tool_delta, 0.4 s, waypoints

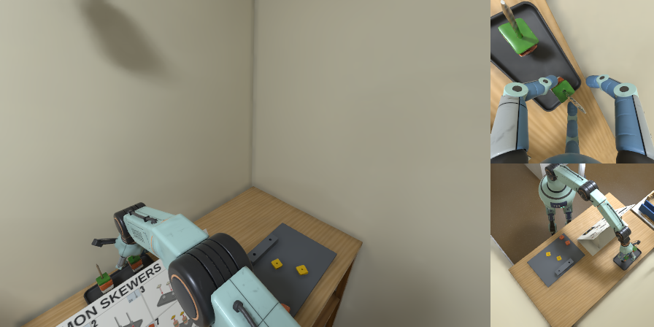R -389 629 539, -37 87 32, 24 -25 94, 51, tips 0 -34 146, 28 16 146, -29 17 147. Base. Camera 738, 0 47 88, 100 0 0

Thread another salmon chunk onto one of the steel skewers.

R526525428504497468501t500500500i500500500m500500500
